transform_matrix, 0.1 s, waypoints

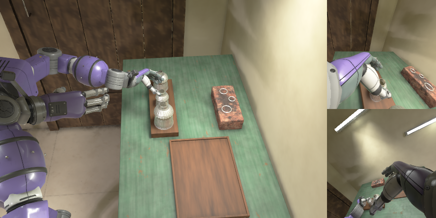R 359 91 491, 8 87 -49, 100 -7 4, 96, tips 15 -12 123, 21 106 124, 4 106 125, -13 107 122. L 517 503 145, 75 -3 -66, -3 -100 0, 74, tips 15 -2 125, 22 -91 126, 4 -91 125, -12 -92 122. Base. Camera 619 -500 1060, -6 69 -72, 100 8 -1
right matrix: 0.003 0.997 0.079 0.359 0.493 -0.070 0.867 0.091 0.870 0.037 -0.492 0.491; gripper: 0.096; thumb: 0.015 -0.012 0.123; index: 0.021 0.106 0.124; middle: 0.004 0.106 0.125; ring: -0.013 0.107 0.122
left matrix: 0.655 -0.035 0.755 0.517 -0.024 -0.999 -0.025 0.503 0.755 -0.002 -0.655 0.145; gripper: 0.074; thumb: 0.015 -0.002 0.125; index: 0.022 -0.091 0.126; middle: 0.004 -0.091 0.125; ring: -0.012 -0.092 0.122
base: 0.000 0.000 0.000

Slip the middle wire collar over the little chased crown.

right matrix: 0.004 0.997 0.078 0.359 0.492 -0.070 0.868 0.091 0.870 0.035 -0.491 0.491
left matrix: 0.711 -0.042 0.702 0.569 -0.032 -0.999 -0.028 0.471 0.702 -0.003 -0.712 0.167; index: 0.021 -0.091 0.125; ring: -0.012 -0.091 0.122
